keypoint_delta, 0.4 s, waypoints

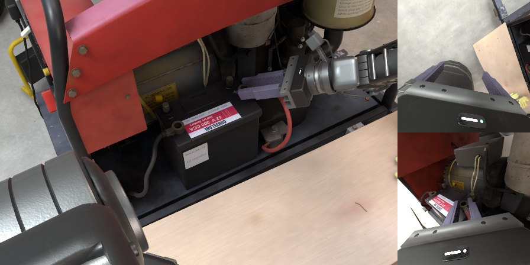R 55 692 696, -87 39 28, 30 0 95, 25. L -75 429 80, 0 100 0, 31 0 95, 110. Camera 903, -6 77 64, 100 7 0

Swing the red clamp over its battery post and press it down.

R504501498515491560506491510 L500500500500500500500500500
